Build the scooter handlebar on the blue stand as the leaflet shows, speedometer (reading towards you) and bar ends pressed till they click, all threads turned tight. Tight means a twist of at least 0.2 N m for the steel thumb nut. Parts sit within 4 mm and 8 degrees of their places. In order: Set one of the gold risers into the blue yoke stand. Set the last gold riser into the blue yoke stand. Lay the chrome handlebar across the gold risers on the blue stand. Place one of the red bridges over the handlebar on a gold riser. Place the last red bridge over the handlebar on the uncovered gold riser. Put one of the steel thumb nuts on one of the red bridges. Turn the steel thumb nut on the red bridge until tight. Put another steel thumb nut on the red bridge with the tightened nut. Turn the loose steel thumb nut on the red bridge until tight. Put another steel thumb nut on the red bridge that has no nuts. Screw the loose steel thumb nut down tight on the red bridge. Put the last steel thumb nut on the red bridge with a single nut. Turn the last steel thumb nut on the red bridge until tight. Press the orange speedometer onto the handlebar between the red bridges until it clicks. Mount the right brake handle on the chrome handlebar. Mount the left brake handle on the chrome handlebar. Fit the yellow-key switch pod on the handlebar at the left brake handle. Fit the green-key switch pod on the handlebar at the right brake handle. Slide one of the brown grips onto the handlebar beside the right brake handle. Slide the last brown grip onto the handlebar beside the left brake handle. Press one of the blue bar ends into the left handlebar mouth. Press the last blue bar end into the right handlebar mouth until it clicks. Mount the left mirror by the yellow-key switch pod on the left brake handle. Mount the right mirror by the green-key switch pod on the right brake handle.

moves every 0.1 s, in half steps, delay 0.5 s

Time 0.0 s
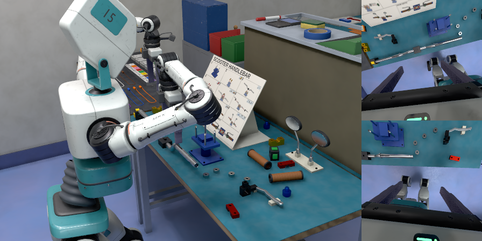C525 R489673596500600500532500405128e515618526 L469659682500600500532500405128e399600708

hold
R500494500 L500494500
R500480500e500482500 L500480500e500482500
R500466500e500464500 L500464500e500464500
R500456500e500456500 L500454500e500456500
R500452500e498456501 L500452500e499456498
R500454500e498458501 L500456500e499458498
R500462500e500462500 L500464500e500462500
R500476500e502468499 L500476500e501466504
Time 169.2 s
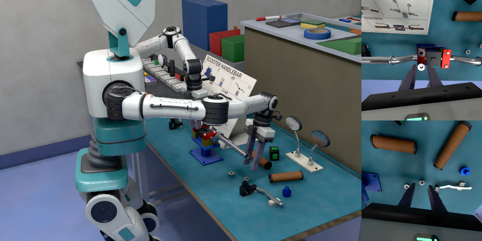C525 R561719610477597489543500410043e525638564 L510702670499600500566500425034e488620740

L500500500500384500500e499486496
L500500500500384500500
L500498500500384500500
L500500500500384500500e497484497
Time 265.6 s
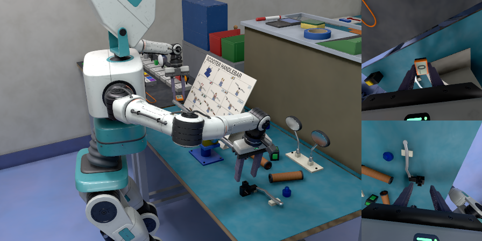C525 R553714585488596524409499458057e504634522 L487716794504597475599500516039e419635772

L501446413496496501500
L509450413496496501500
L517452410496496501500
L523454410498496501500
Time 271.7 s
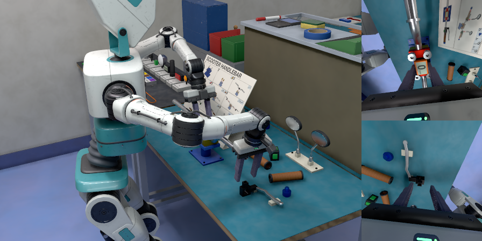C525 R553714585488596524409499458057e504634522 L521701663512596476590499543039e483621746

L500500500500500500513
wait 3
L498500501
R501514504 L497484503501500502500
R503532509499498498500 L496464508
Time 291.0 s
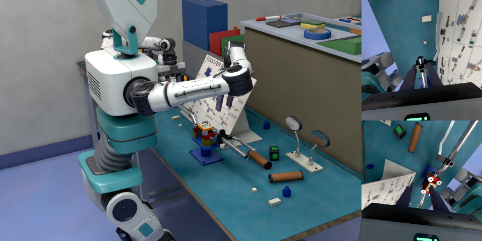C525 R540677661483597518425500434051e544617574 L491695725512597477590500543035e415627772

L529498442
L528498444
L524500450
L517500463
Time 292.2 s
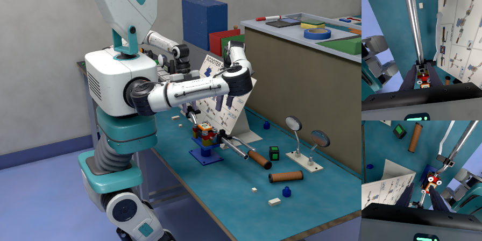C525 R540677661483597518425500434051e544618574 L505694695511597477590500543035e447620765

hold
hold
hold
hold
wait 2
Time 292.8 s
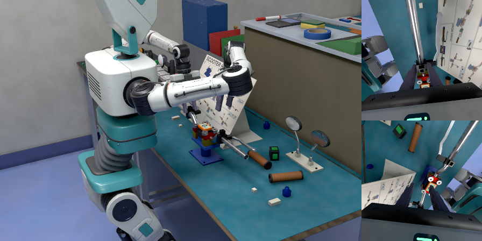C525 R540677661483597518425500434051e544618574 L505694695511597477590500543035e447620765

hold
L500500500500500500516
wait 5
L500496500
L499478503
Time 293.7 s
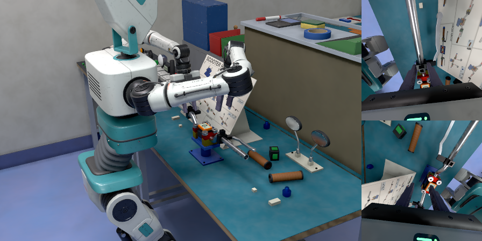C525 R540677661483597518425500434051e544618574 L505694695511597477590500543051e447620765

L495460510500500500516
L484452528
L471456552
L458476571
L446496579501502502500
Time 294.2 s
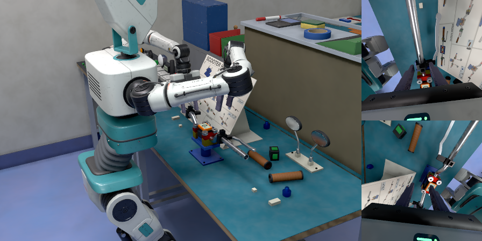C525 R540677661483597518425500434051e544618574 L505692695511597477590500543051e446620765

L436506580503502503500
L430508576508504504500e406516510
L425506571510504505500
L421502566510506505500
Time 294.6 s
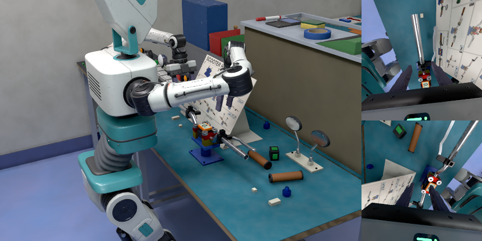C525 R540677661483597519425500434051e544618574 L499684706511597477590499543067e433619769

L418498565511506507500
L417496567513506506500
L423496572515508506500
L426500575515508506500
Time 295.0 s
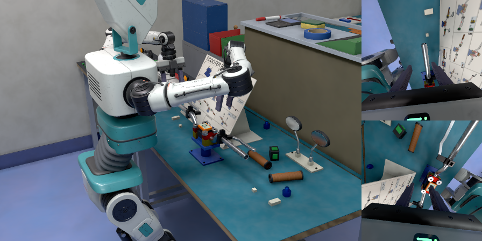C525 R540677661483597518425500434051e544618574 L486685721510597480591500541067e417623772

L433510579513506506500
L438526580511504507500
L443542578510504505500
L446554573508504504500e449530466
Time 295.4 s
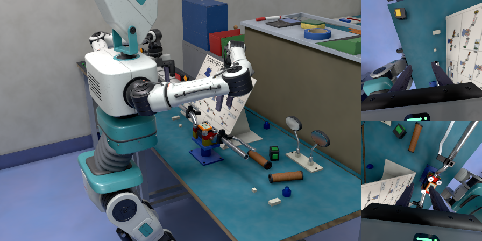C525 R540677661483597519425500434051e544618574 L466684738505599489593499536067e392631768

L448562566505502503500
L454568557505502503500
L456570550
L460566545
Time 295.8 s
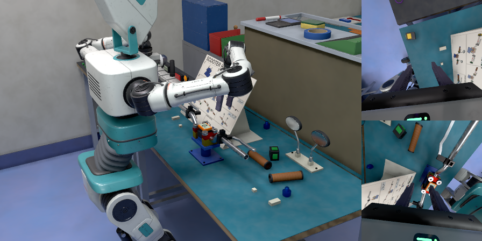C525 R540677661483597519425500434051e544618574 L453688753502600495595500533067e381636764

L469550533
L480534521502500499500e487508487
L492516509
hold
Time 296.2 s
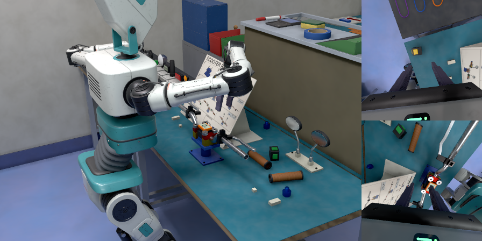C525 R540677661483597519425500434051e544618574 L441705768500600498595501531067e368642755

L500500500
hold
hold
L500502500
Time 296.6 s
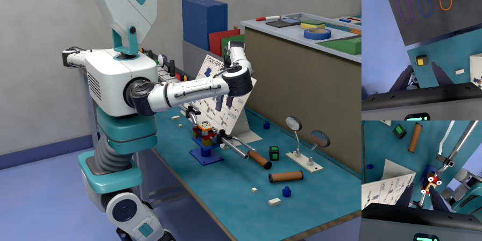C525 R540677661483597518425500434051e544618574 L436713773500600499595501530067e365643752

L501516502
L501534504502500499500
L499544504
L499548503
L501540502
L501528502e505506503
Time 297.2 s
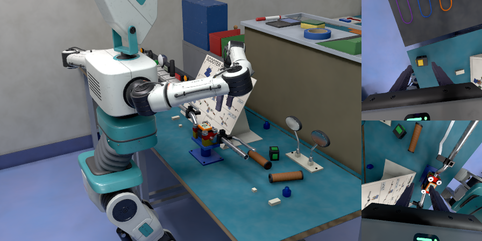C525 R540677661483597518425500434051e544618574 L436713773500600499595500530067e364643752

L500514500502500499500e502508499
L500504500
hold
L500500500500500500460
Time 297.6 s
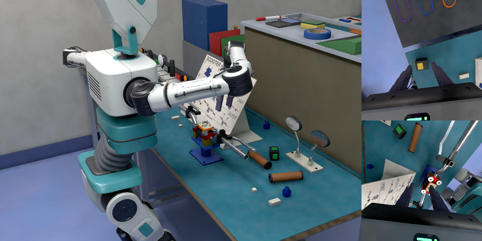C525 R540677661483597518425500434051e544618574 L436723774500600500595500530067e366642753

L500500500500500500460
L500500500500500500460
hold
L500500500500500500460
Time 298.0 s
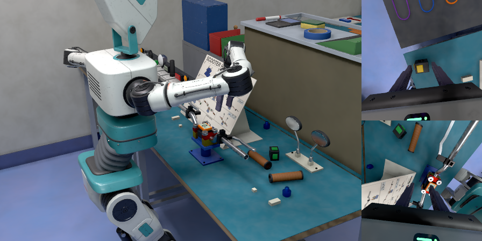C525 R540677661483597518425500434051e544618574 L436726774500600501595500530067e366643753

L500500500500500500460
L500496500500500500490
L500478500500500500490
L500460500500500500490
L500456500
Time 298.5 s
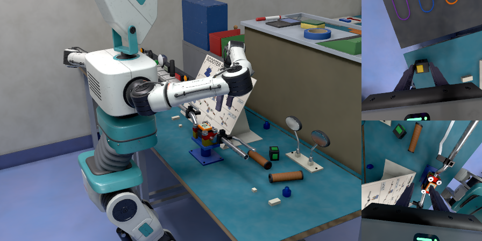C525 R540677661483597518425500434051e544618574 L436726774500600501595500530045e366642753

L500460500
L499476498
L500492500
hold
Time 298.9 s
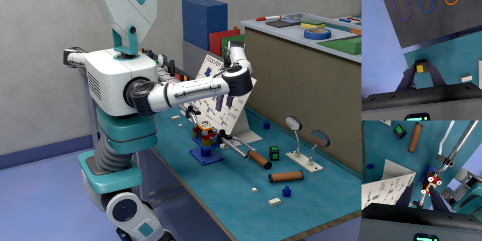C525 R540677661483597518425500434051e544618574 L436723774500600501595500531045e365643752

hold
L515492489
L533484479500498500500
L552474466500496500500
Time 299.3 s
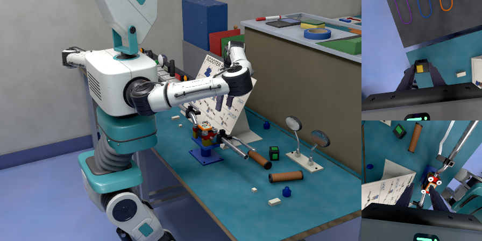C525 R540677661483597518425500434051e544618574 L436716774500600501595499530045e364642752

L566466457500494500500
L575462452500494500500
L576460450498492501500
L576460450497492499500
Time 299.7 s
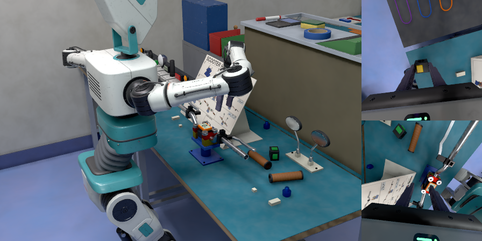C525 R540677661483597518425500434051e544618574 L439715772500600501595499531045e367642754

L579460451499492498500
L579460451499492498500
L576462450498494501500e588458524
L568468452499494498500
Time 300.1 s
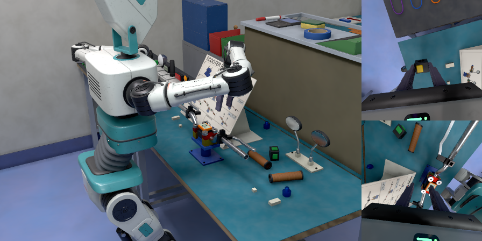C525 R540677661483597518425500434051e544618574 L453707763499600501594500535045e381637764

L560474457499494498500
L542490461
L524504471
L510506484
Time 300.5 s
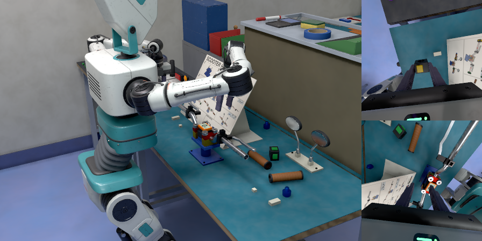C525 R540677661483597518425500434051e544618574 L471698751500600500591500541045e401629771

hold
L500500500
hold
hold
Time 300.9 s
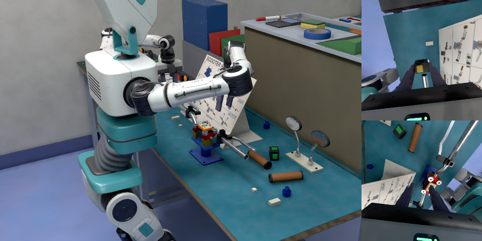C525 R540677661483597518425500434051e544618574 L482694742500600500590500544045e414624772

hold
L501498497
L505496496503500501500
L506496494
L506498492
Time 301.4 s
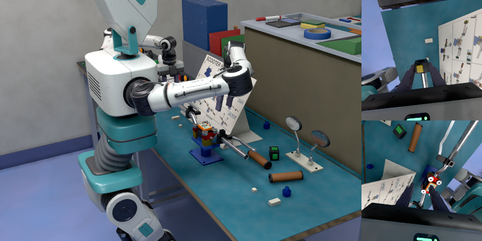C525 R540677661483597518425500434051e544618574 L483695741500600500590500543045e414624772

L506500492
L506500492
L505500490
L503500491
L503500495
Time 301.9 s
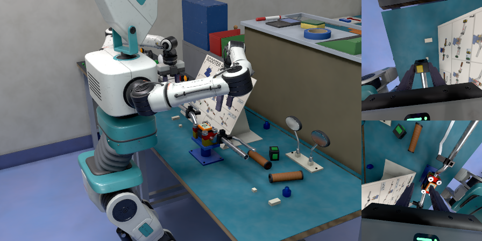C525 R540677661483597518425500434051e544618574 L484694740499600501590500544045e416624772

hold
hold
L509500482
L519500462
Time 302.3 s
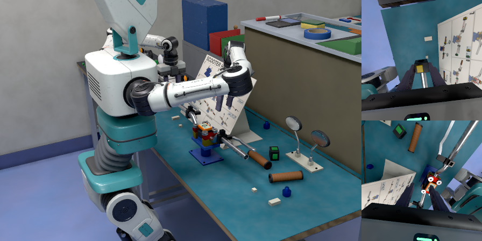C525 R540677661483597518425500434051e544618574 L485694738500600501590500543045e418623772

L525500448
L529500442499498498500
L531500439e561484486
L532500437e567480480
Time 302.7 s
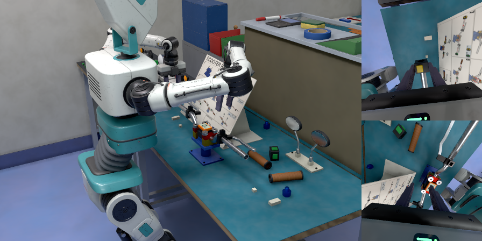C525 R540677661483597518425500434051e544618574 L485694737500600501590500544045e418623772

L532500437
L532500437
L531500441
L529500446
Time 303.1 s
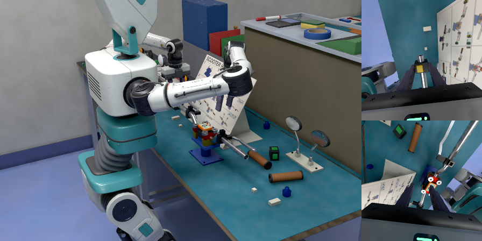C525 R540677661483597518425500434051e544618574 L492694724500600501590500544045e433620769

L522500459
L515500474
L511500484
L508500487
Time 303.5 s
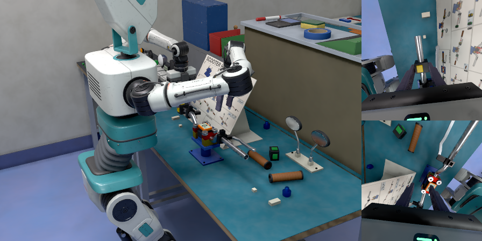C525 R540677661483597518425500434051e544618574 L498694710500600501590500544045e448617764

L506500492
hold
hold
hold
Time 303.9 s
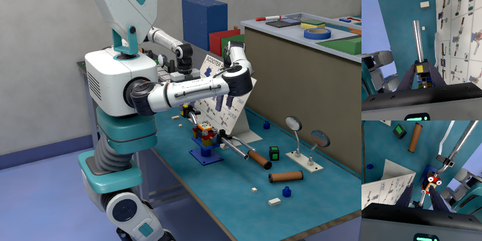C525 R540677661483597518425500434051e544618574 L502694703500600501590500544045e455616760

L502500499500500500500
hold
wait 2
L500500500500500500500
hold
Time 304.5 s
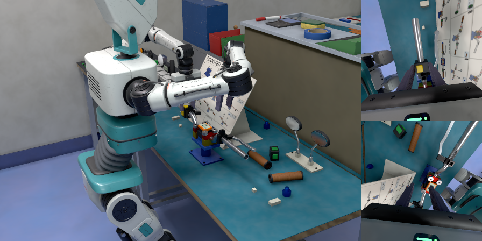C525 R539677662483597518425500434051e544618574 L502694702500600501590500544045e456616759

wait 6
L500500500500500500516
hold
hold
hold
hold
hold
R502502499500500500516 L500498500
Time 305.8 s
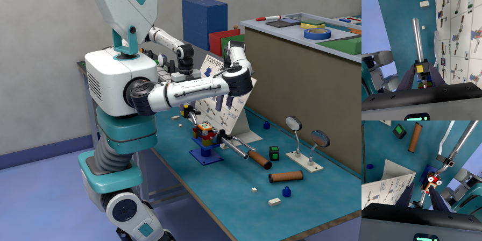C525 R540677661483597518425500434051e544618574 L502694702499600502590500544045e456616759

R514510498499494498500 L501484497497498499500
R532520494497488497500 L503466497497498497500
R552534491494480496500 L496450508499496498500
R570548488494472494500 L484440522500494500500
R579554484495466491500 L468450544500486500500
R581554484494462489500 L454468564498478501500
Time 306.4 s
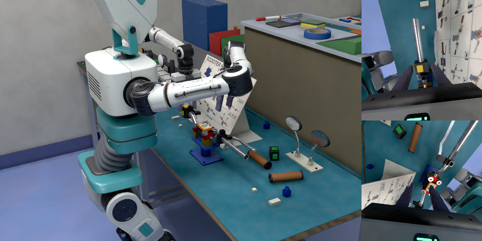C525 R540678661483597518425500434051e545618574 L502694702499600501590500544061e455616759

R583556483494460487500 L449476569498474501500
R584556487494460487500 L452478566500476500500e418506525
R586554486496460487500 L464484550500482500500e435504515
R586554486498460486500 L475490533501488502500
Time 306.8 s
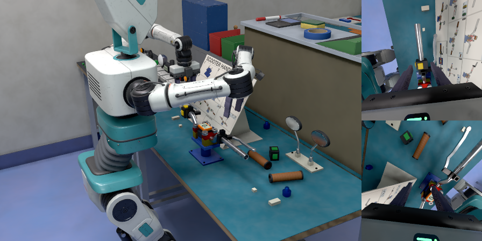C525 R553686659484598512438499421067e546623579 L500682705501600500588499548061e447612762

R582554488498464486500 L487494517501494502500
R578550487498470488500 L496498506
R560538491499478492500
R540526495500484494500
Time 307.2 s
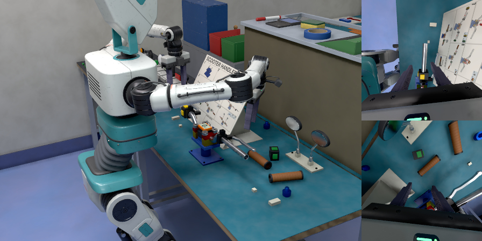C525 R571699656490599503465499406067e547629586 L489677720502600499578499563061e429614769

R523512499
hold
hold
hold
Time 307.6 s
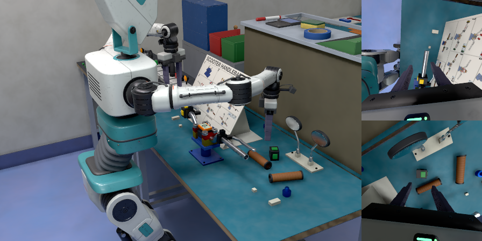C525 R587709653497600500487500401067e547633591 L487676723501600499575500566061e426614769

R500500500
hold
hold
R501518502500498500500
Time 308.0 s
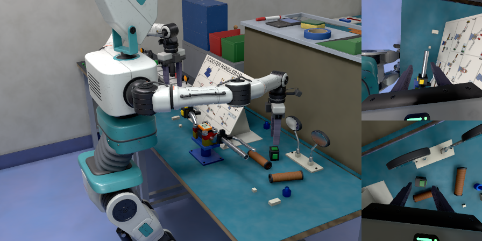C525 R592712652499600500494500400067e547635594 L487676723501600499575500566061e426614769

R501538504
R502548506501498497500
R502548506501496497500
R501542504
R501530502
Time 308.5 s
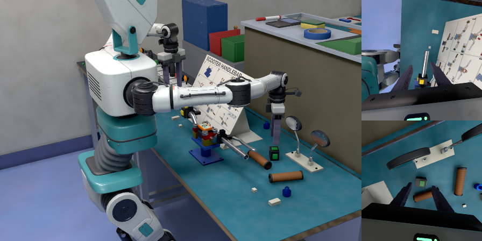C525 R593714652500600500495500400067e547636594 L487676723501600499575500566061e426614769

R500514500
hold
R500500500
R500500500500500500460
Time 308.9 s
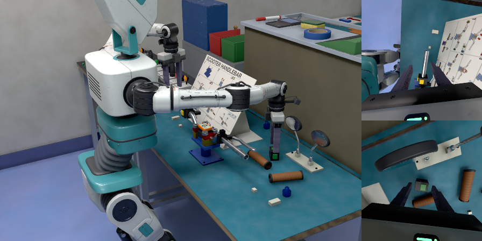C525 R593724653500600500497500400067e546641596 L487676723501600499575500566061e426614769

R500500500500500500460
R500500500500500500460
R500500500500500500460
R500500500500500500490
R500500500500500500490
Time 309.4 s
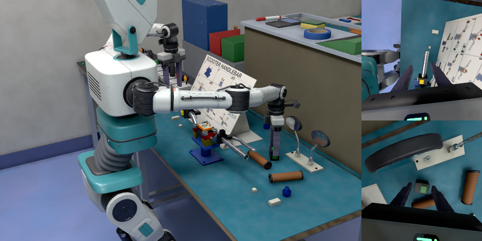C525 R593726653501600500497500400067e546642596 L487676723501600499575500566061e426614769

R500496500500500500490
R500480500
R500460500
R500454500 L500500500
R500458500
R500476500
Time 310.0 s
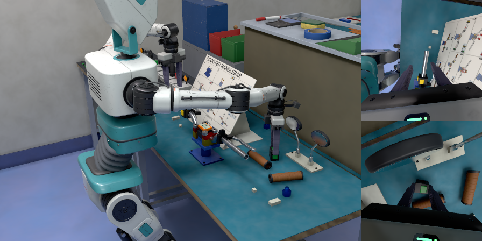C525 R593726653501600500497500400045e546642596 L487676723501600499575500566061e426614769

R500492500
hold
hold
R498490482500506500500
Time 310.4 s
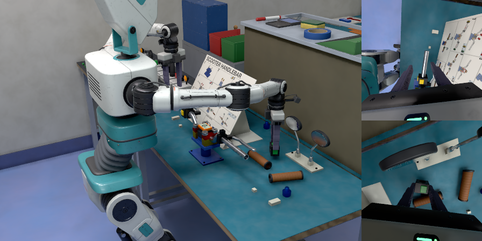C525 R593718653501600500497500400045e547638594 L487676723501600499575500566061e426614769

R497480459500514500500e504480454
R493472435500522500500e500472429
R487468416501526502500
R479470406501530502500
R474474403501532502500
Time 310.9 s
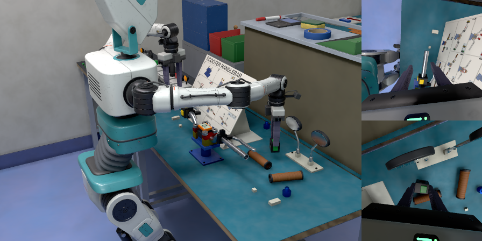C525 R593716653501600500497500400045e547637594 L487676723501600499575500566061e427614769

R468476403498532501500
R466476404498532501500
R464476404499534503500
R460474406499536503500
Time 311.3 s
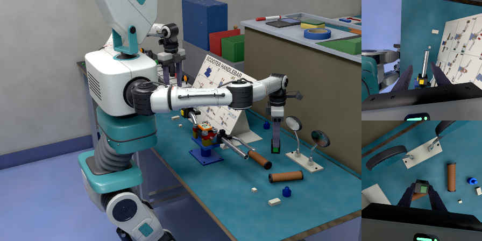C525 R591710640501600500482501402045e547632579 L487676723501600499575500566061e427614769

R457470409501538502500
R454466412501540502500
R449466416499542503500
R445466421498544501500
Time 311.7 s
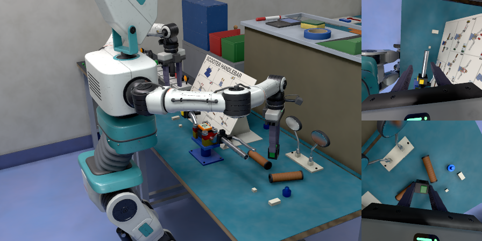C525 R584704615501600500455501411045e539629551 L487676723501600499575500566061e426614769

R435474437498546501500
R431486457499544503500
R449500487499528503500
R470510512501512502500
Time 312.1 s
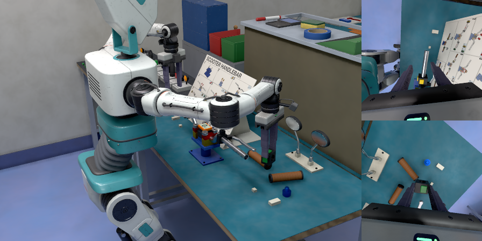C525 R574697595501600501431501428045e526630533 L487676723501600499575500566061e426614769

R487508513
R497502505
hold
hold
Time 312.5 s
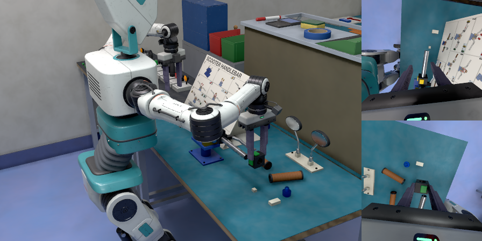C525 R560693583501600500411501454045e515632523 L487676723501600499575500566061e427614769

hold
R499500503
R497500505498500501500
R499500509
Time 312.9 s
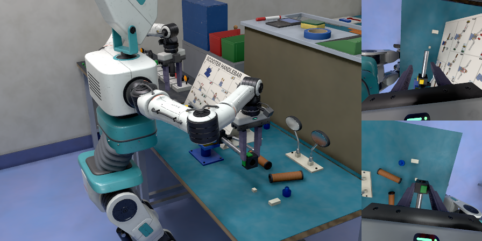C525 R557694585500600500410500457045e515632523 L487676723501600499575500566061e427614769

R497500509
R496500508
R496498508
R494500513
R492500515
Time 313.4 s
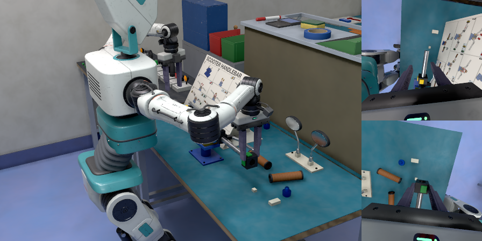C525 R557694586500600499410500457045e516632524 L487676723501600499575500566061e427614769

R500500500503500501500
hold
hold
hold
